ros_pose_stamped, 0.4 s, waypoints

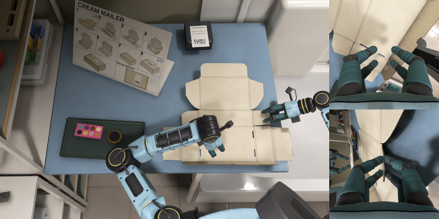R 549 -148 898, -9 84 -54, 27 -50 -82, 0, tips 19 -6 129, 19 6 131, -19 4 131, -19 -8 130. L 397 87 967, 12 -17 -98, -85 -53 -1, 29, tips 18 23 131, 19 -23 131, -19 -22 131, -19 23 131. Base. Camera -14 242 2159, 41 2 -91, 5 -100 0
right_pose: {position: {x: 0.5490, y: -0.1485, z: 0.8981}, orientation: {x: -0.866, y: -0.143, z: -0.027, w: 0.479}}
right_gripper: {position: 0.0000}
right_thumb: {thumb_x: 0.0187, thumb_y: -0.0063, thumb_z: 0.1294}
right_index: {index_x: 0.0186, index_y: 0.0061, index_z: 0.1313}
right_middle: {middle_x: -0.0186, middle_y: 0.0043, middle_z: 0.1307}
right_ring: {ring_x: -0.0186, ring_y: -0.0083, ring_z: 0.1305}
left_pose: {position: {x: 0.3969, y: 0.0865, z: 0.9665}, orientation: {x: 0.870, y: -0.482, z: 0.091, w: 0.045}}
left_gripper: {position: 0.0291}
left_thumb: {thumb_x: 0.0184, thumb_y: 0.0228, thumb_z: 0.1312}
left_index: {index_x: 0.0186, index_y: -0.0225, index_z: 0.1315}
left_middle: {middle_x: -0.0186, middle_y: -0.0223, middle_z: 0.1309}
left_ring: {ring_x: -0.0186, ring_y: 0.0228, ring_z: 0.1312}
base: {forward: 0.0000, left: 0.0000, turn_left: 0.000}

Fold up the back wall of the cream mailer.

right_pose: {position: {x: 0.5326, y: -0.1520, z: 0.9034}, orientation: {x: -0.792, y: -0.293, z: -0.233, w: 0.482}}
right_thumb: {thumb_x: 0.0187, thumb_y: 0.0120, thumb_z: 0.1190}
right_index: {index_x: 0.0186, index_y: -0.0259, index_z: 0.1083}
right_middle: {middle_x: -0.0186, middle_y: -0.0267, middle_z: 0.1087}
right_ring: {ring_x: -0.0186, ring_y: 0.0228, ring_z: 0.1105}
left_pose: {position: {x: 0.3233, y: 0.1608, z: 0.9945}, orientation: {x: 0.875, y: -0.483, z: 0.031, w: 0.019}}
left_gripper: {position: 0.0290}
left_thumb: {thumb_x: 0.0184, thumb_y: 0.0226, thumb_z: 0.1312}
left_index: {index_x: 0.0186, index_y: -0.0224, index_z: 0.1315}
left_middle: {middle_x: -0.0186, middle_y: -0.0223, middle_z: 0.1308}
left_ring: {ring_x: -0.0186, ring_y: 0.0230, ring_z: 0.1312}
